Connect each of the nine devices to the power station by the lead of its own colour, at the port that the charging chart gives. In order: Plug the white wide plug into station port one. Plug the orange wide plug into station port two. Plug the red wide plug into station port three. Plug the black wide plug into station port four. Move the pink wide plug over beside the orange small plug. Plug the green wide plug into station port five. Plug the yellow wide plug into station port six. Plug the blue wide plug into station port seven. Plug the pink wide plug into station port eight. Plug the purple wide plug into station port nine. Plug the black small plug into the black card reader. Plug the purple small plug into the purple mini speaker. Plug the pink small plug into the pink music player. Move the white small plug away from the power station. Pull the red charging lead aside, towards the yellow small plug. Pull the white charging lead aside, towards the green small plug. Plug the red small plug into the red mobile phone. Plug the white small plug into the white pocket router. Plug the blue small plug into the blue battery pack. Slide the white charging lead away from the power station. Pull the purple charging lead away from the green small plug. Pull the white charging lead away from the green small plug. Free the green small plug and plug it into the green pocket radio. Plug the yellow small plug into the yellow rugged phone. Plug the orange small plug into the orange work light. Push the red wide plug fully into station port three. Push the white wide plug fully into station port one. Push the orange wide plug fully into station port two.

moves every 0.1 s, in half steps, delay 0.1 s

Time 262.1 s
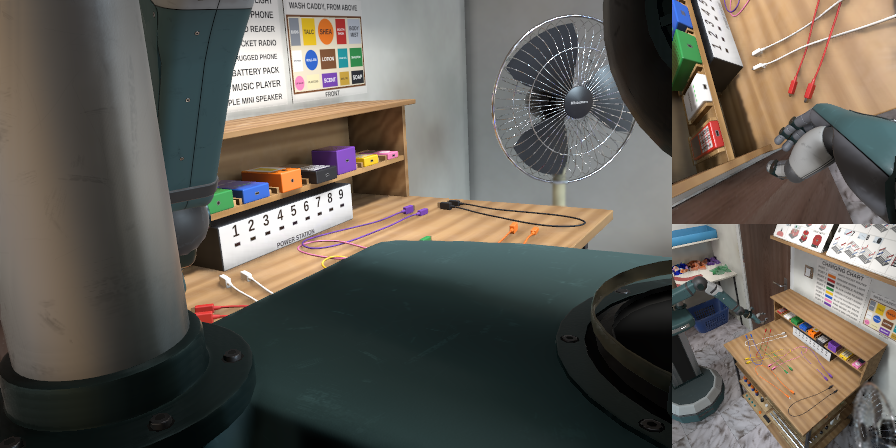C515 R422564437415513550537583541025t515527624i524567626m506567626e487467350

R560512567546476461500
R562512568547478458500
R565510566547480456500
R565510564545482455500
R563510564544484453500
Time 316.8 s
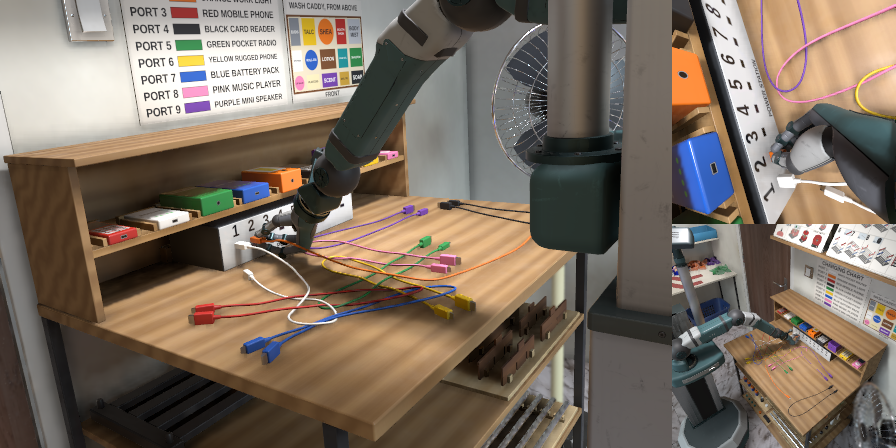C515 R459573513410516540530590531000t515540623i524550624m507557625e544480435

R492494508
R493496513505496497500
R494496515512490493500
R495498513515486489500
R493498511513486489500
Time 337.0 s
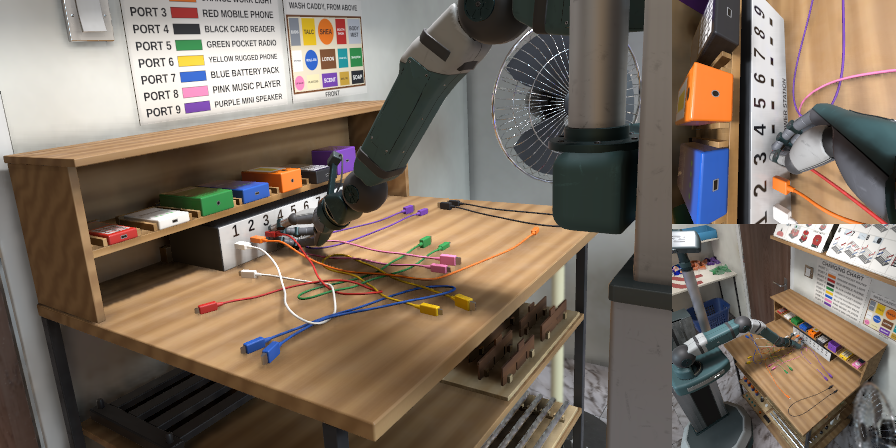C515 R464573521403509524523575562000t519540623i524553624m505554625e552485448

R500498500t500499500i500502500m500502500
Rt500497500i500504500m500504500
Rt499495500i500506500m500507500
Rt498491500i501511501m501510500
Rt497492500i500510501m501509500
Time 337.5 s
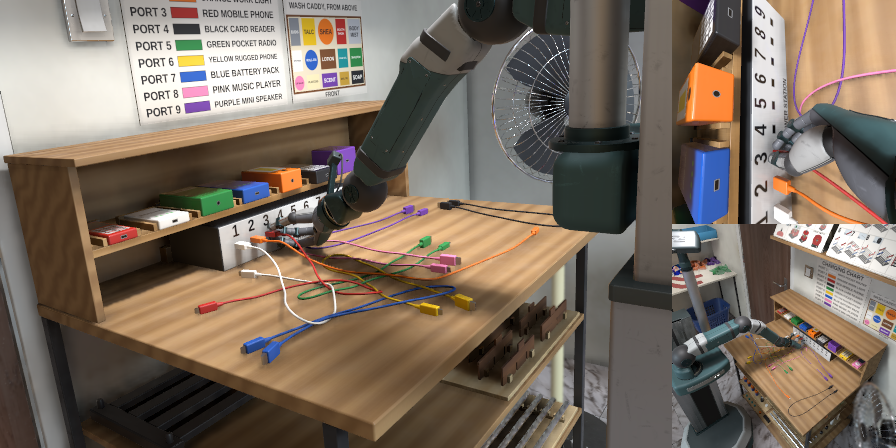C515 R464573521403509524522575562009t518535624i524558624m505561625e552484448

Ri500510502m502508500
R502502500i500510502
R509502498i501510502
R515500495t499500501i501510502
R529496490500502500500m500501500
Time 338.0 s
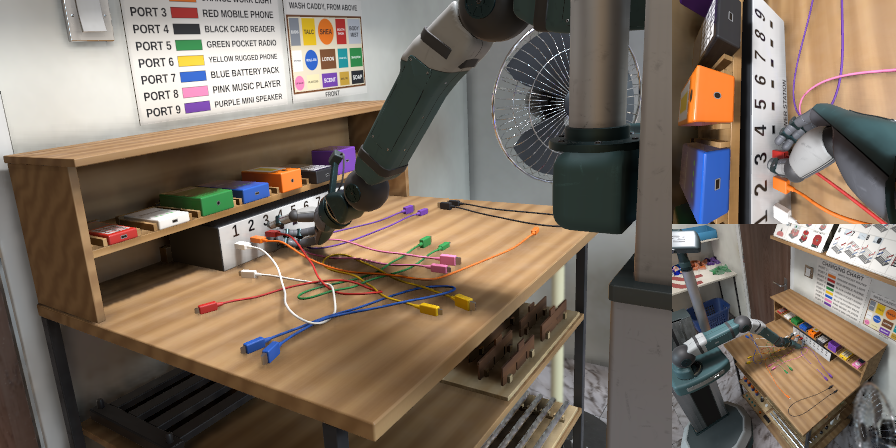C515 R465572521403509525523575562024t516529624i524570626m507568625e553483448

R540488487i500496500m500499500
R546478488500504500500i500494500
R545468492500504500500i500494499m500497500
R538470495500504500500
R528476496
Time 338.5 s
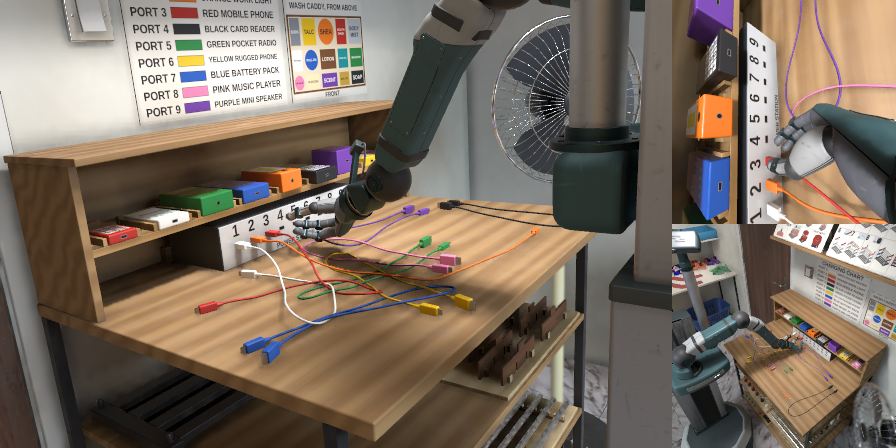C515 R476567519404509528525575561021t515529625i524565625m507566625e556472448

R513486499500502500500m499499500
hold
R500500500
hold
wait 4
R515500514505500497500t500497499i500503500m500503500
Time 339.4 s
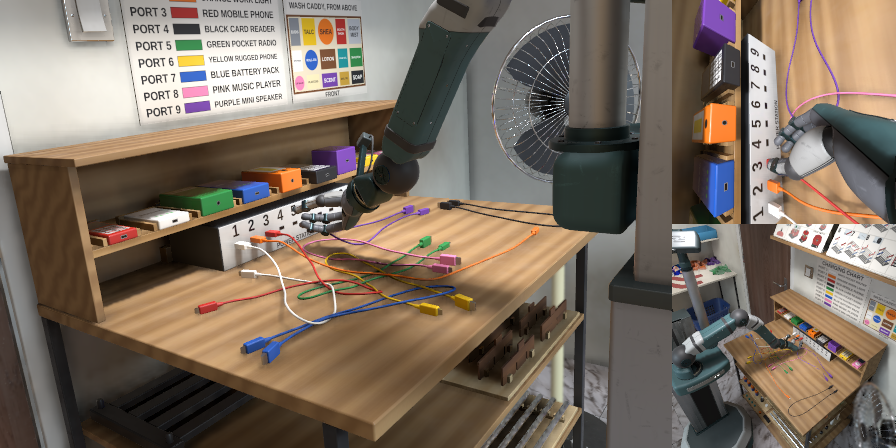C515 R478565519404509528525575561020t515530625i524565625m506565625e557470448

R534502529512500494500
R557504544519500490500t500497500
R573504556522500485500
R582504562525500481500
R584504561525500481500
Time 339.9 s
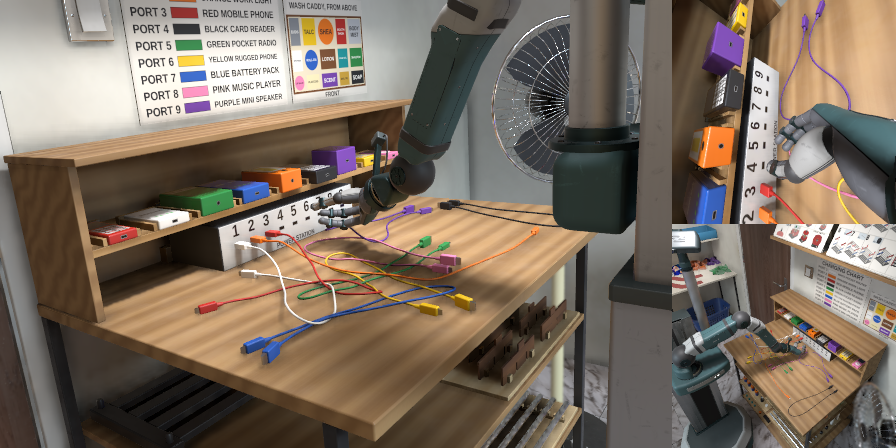C515 R491566529405513530531563571026t515526624i524568625m506567625e564470454

R584504561525502481500
R587504559525502479500
R589506560524502477500
R587506557524502477500
R588504555524504477500
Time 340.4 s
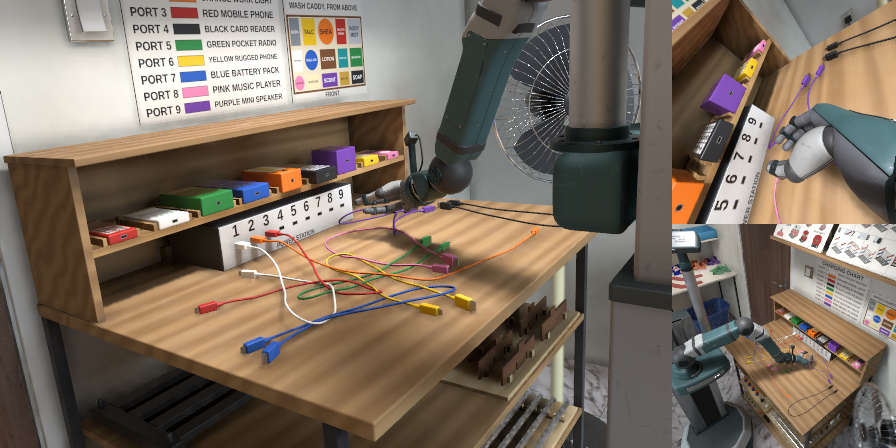C515 R513568544409524535542539582026t515526625i524568625m506567625e574472462

R588502553522504476500
R590504554520504476500
R591504552520504474500
R591506550520504474500
R593504549520504474500
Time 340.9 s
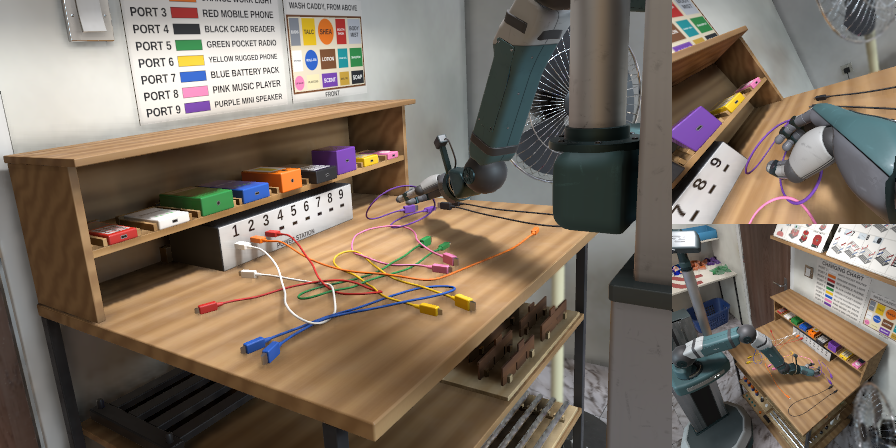C515 R535570558417536543550512586026t515526625i524568625m506567625e584475468

R594504547519504472500
R594504545517506471500
R592504544517506471500
R591504542515506471500
R575504532512504474500
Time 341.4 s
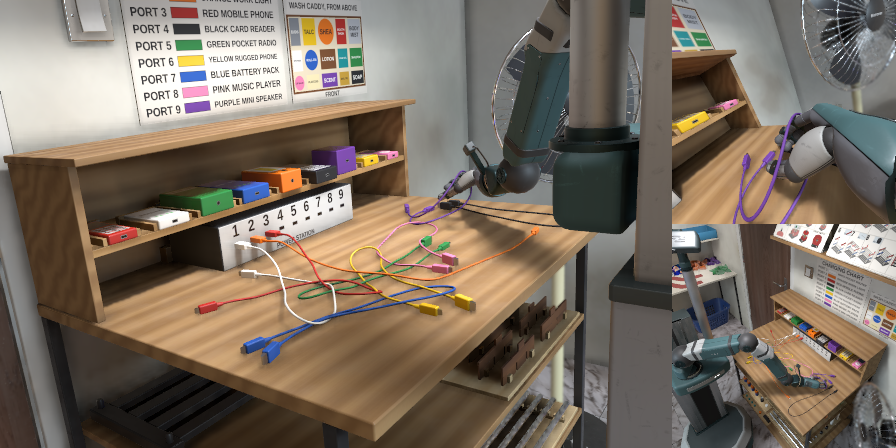C515 R557571569429547552553487584026t515526625i524568625m506567625e593478472

R554502523508504481500
R530500511
hold
R504498501
hold
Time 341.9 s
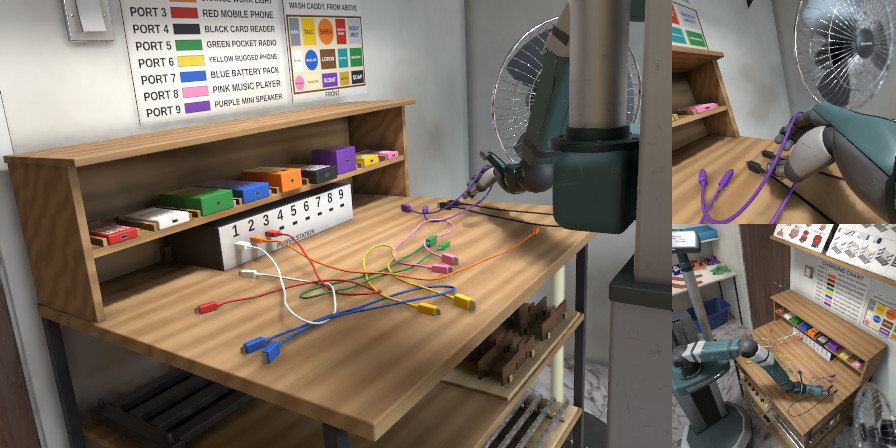C515 R569572575437553557552475581026t515526625i524568625m506567625e599480474

hold
R500500500
hold
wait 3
R490506506502498500500
R478512515
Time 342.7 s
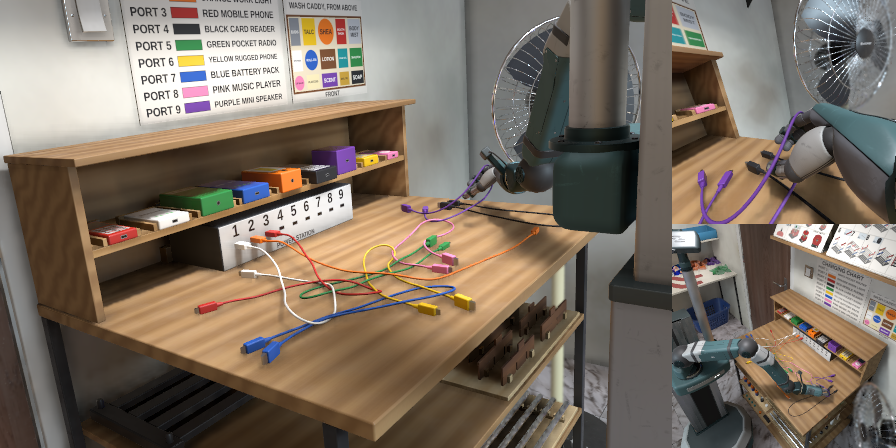C515 R569572575437553557552474581026t515526625i524568625m506567625e599481474

R464522524500496500500
R457526527500494498500
R462528524500494498500
R471524518
R483518512
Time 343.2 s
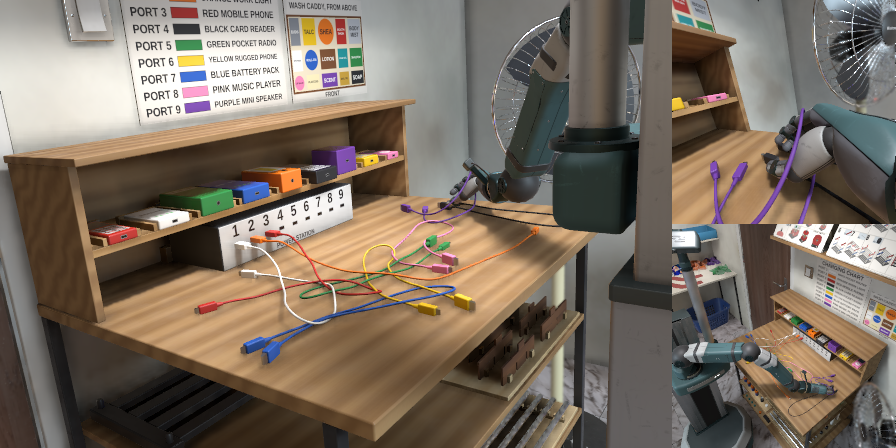C515 R559579581435553554548474584026t515526625i524568625m506567625e595493474

R490514506
R495506503500500500500
hold
R500502500500500500500
Rt499506500i500496500m500496500
hold
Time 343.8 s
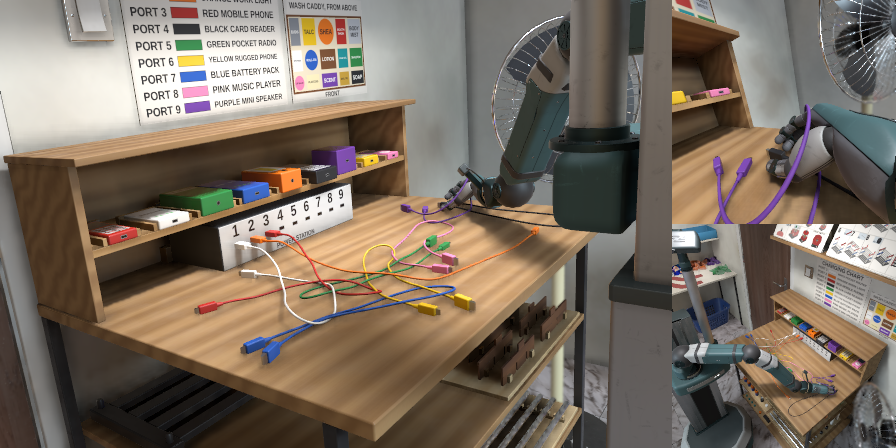C515 R558580582434553554548474584025t516527624i524568625m506567625e594495474

Rm500496500
Rt499505500i500496500m500495500
Rt500504500
Rt500504500i500496500m500495500
Rt500505500i500496500m500495500
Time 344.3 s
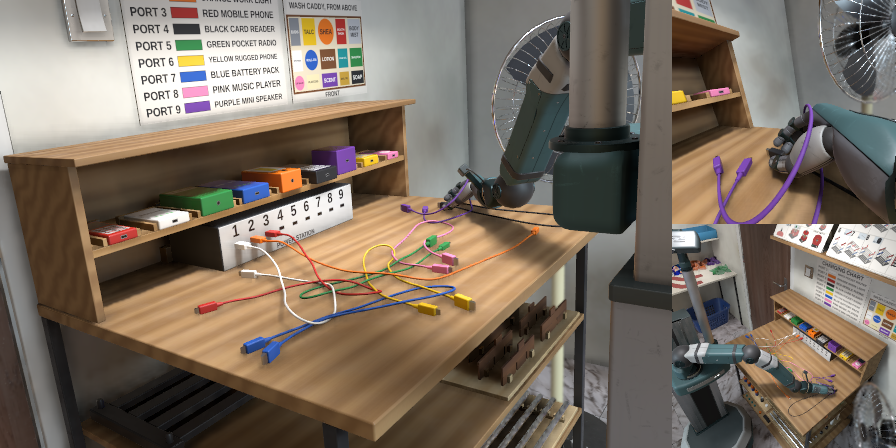C515 R558580582434553554548474584011t515535625i524561625m506561625e594495474

Rt500505500i500496500m500495500
Rt500503500i500496500m500495500
Rt500500499i500495500m500500499
Ri500495500
Ri499494500m500501499
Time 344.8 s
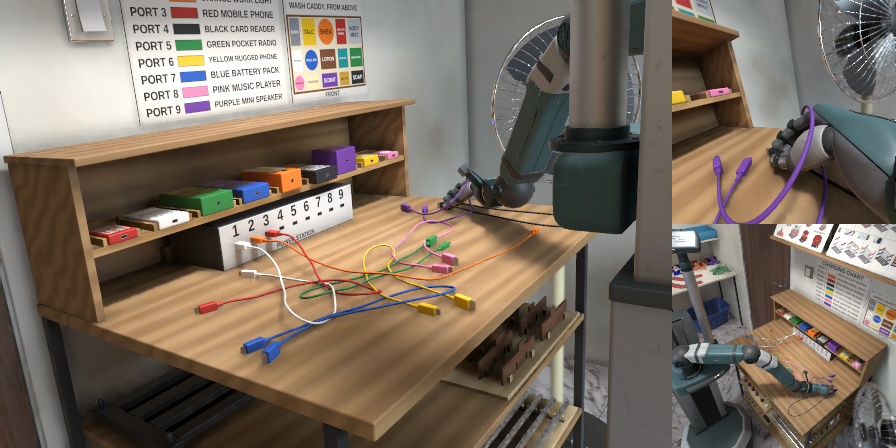C515 R558580582434553554548474584006t515536625i524557626m507558626e594495474

Ri499494500
Ri499493499
Ri499493498
Rt500508498m500497499
Rt501514495i497492496m499494497
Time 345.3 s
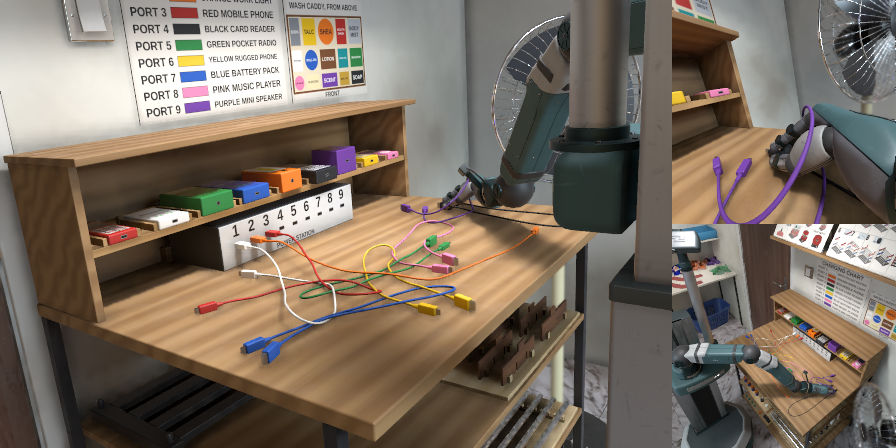C515 R558580582434553554548474584005t515536624i525552626m507558625e594495474

Rt502519493i496490495m499492496
R500498500i497490496
R500474500i497490496m500492497
R500452500
R500456500t502514495i498494497m500493497
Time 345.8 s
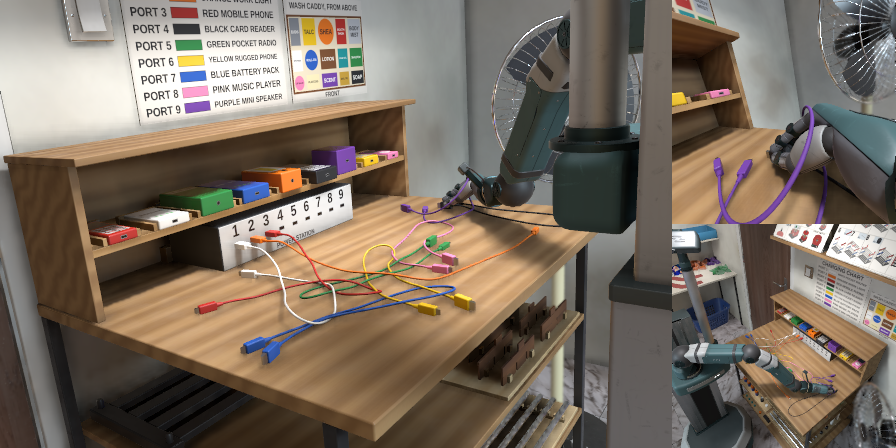C515 R558579582434553554548474584000t515540623i524549625m506557625e594493474

Rt501510496i498495498m499494497
R498498500
hold
Rm500494498
hold
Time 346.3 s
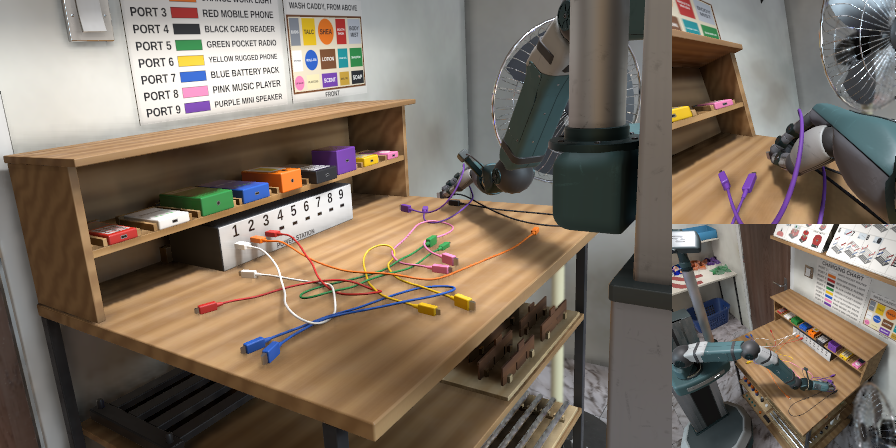C515 R558573582434553554548474584000t515539623i523549625m506557625e594488474

R500510500
R500524500
R500534500
R500536500t502511497m500494497
R502524500t502508498i500498499m500496498
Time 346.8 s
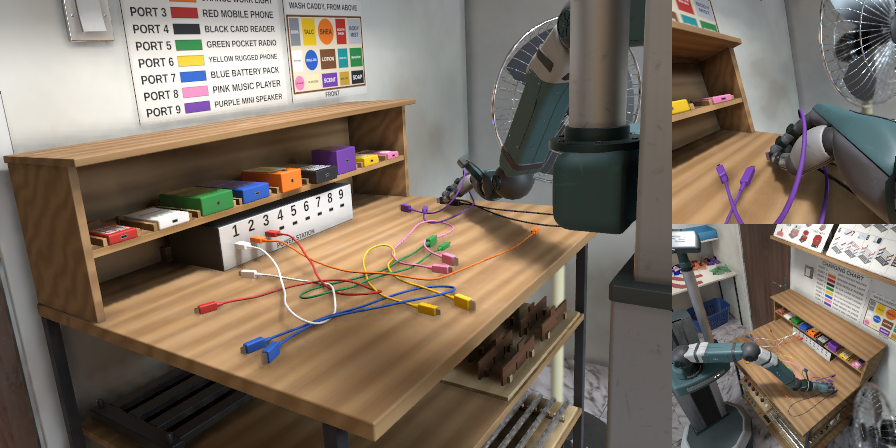C515 R558577582434553554548474584000t515539623i523549625m506558625e594492474

Rt501500500i501506501m500501499
Rt501492501i502513501m500505500
R500504500t500490501i500511500m500506500
Rt500490501i500513500m500506500
Rt500495500i500510499m500503500
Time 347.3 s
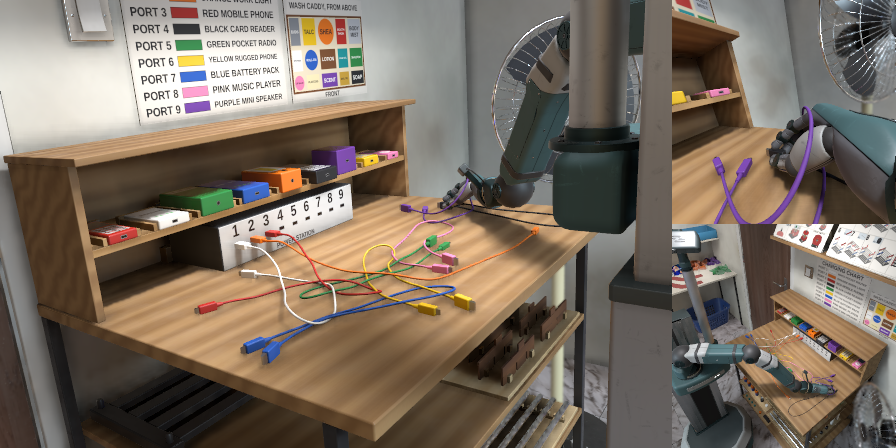C515 R558580582434553554548474584014t515532624i524560625m506563625e594495474

Ri499505500m500501500
Ri499500500
R502490499t499499500i500498501
R502478499t499502500i500501500
R502460499t500507498i500500499m500497499
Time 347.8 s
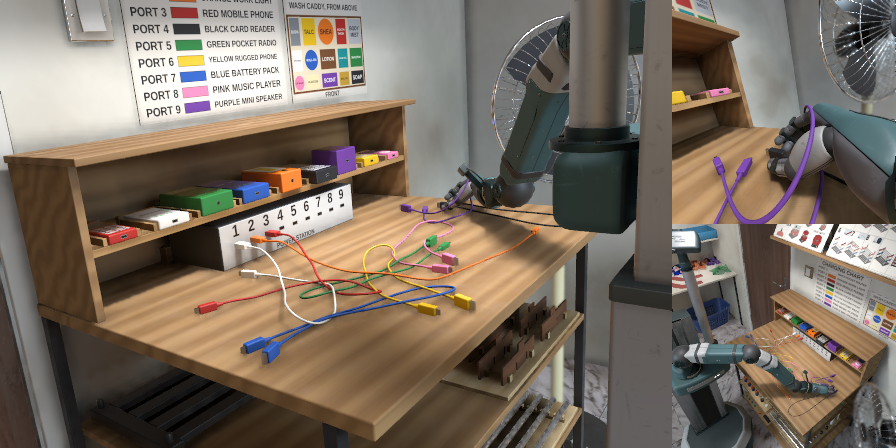C515 R558579582434553554548474584021t515529624i524565625m506565625e594493474

R503448497i500499499
R493448486t501510497i500497499m500496498
R477460474500496500500t501510497i499495499m500495498
R454476460500492500500t501509498
R436492450500488500500
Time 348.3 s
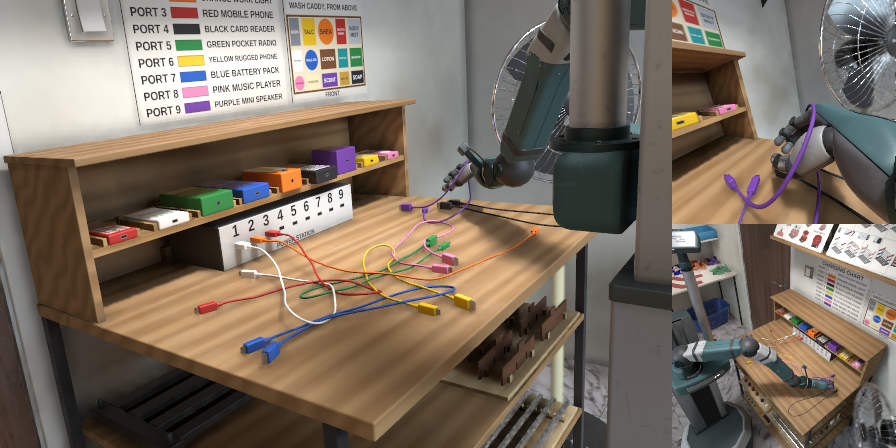C515 R555568578433553553546474585005t516541621i523562624m506559623e593481472

R427500442500488500500t500504499i500498500m500498500
R423500441500486500500i500498500m500498500
R423500441500486500500
R421500441500486500500t500500501
R422500439500486500500t500497502m500500501
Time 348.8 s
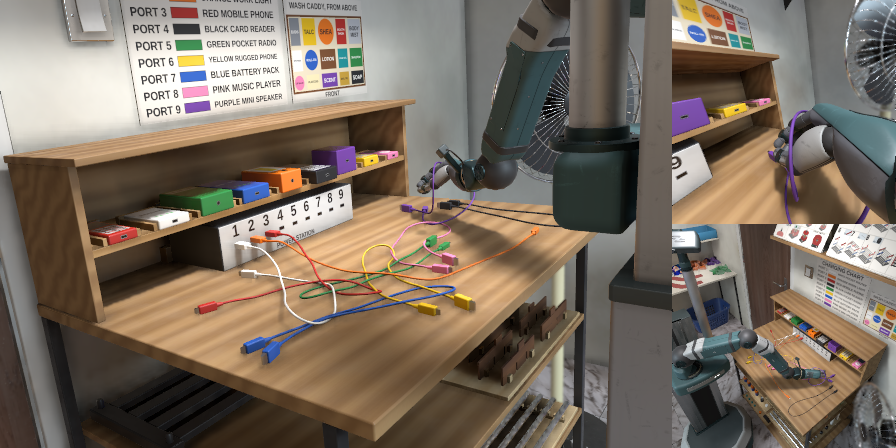C515 R539568565428553546537474589000t516546620i523559624m506556623e585477469

R424500439500486500500t499486505i501503502m500505503
R434500448500488500500t499487504i501502502
R448500459498490500500t499490502
R467500476
R486500491500498500500
